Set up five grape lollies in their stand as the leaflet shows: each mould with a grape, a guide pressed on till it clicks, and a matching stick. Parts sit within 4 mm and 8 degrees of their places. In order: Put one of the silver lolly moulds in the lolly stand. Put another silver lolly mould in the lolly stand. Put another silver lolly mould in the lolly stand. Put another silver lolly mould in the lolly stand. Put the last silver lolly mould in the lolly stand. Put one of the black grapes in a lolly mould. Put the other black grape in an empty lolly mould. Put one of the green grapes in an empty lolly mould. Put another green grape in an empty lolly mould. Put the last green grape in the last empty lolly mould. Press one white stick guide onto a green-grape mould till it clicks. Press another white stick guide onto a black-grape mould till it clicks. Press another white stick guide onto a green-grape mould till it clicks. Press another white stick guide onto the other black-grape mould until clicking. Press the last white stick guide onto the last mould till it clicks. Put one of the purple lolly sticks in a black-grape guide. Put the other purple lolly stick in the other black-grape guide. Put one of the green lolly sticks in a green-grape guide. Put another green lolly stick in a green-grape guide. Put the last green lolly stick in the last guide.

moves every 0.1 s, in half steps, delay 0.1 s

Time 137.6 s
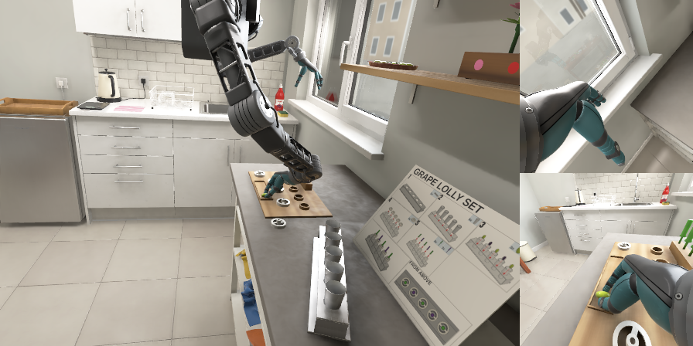C521 R514629531443582490484501599004t515533624i516560625m507544567r490541560e495539463 L564539671500600500401500517096t515512623i521394624m504394625r487393622e455518682

R512454475502512489500t501504499e483472444
R520464459503518483500m500500501
R527476444502524479500r500500501
R528482439502526474500i500497499
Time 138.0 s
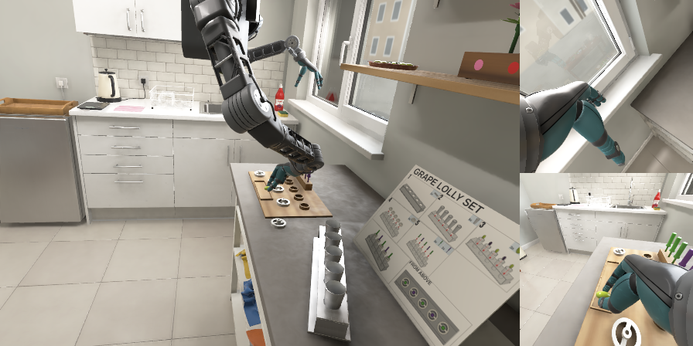C521 R517619526450586495491500600004t515533624i516560625m507544567r490541560e491534452 L564539671500600500401500517096t515512623i521394624m504394625r487393622e455518682

R528484436500528473500
R528484436498528472500
R530484438498528472500
R531484439496528473500
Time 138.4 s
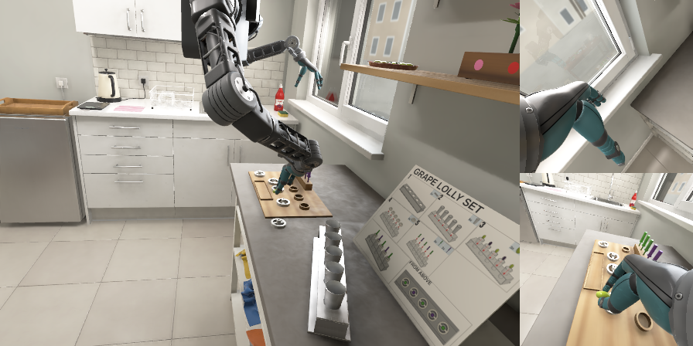C521 R525616511470595504514501599004t516533624i516561625m507544568r490541560e478524437 L564539671500600500401500517096t515512623i521394624m504394625r487393622e455518682

R530484438495528472500
R530484438493528473500
R530486438492528474500
R532486441489528474500
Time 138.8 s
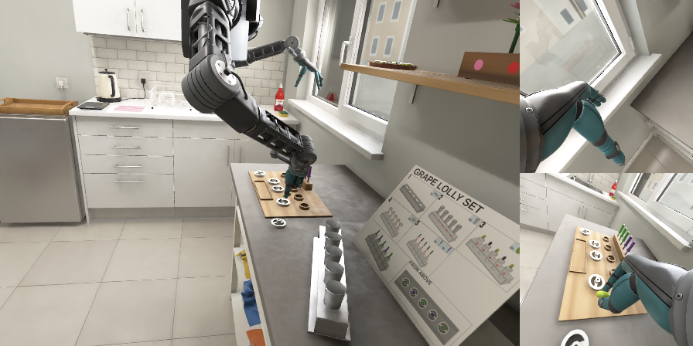C521 R532612498489599504534500594004t516533624i516561625m507544568r490541560e469515429 L564539671500600500401500517096t515512623i521394624m504394625r487393622e455518682

R530486442489528474500
R529486440487528475500
R531486439486528476500
R532486441486528476500
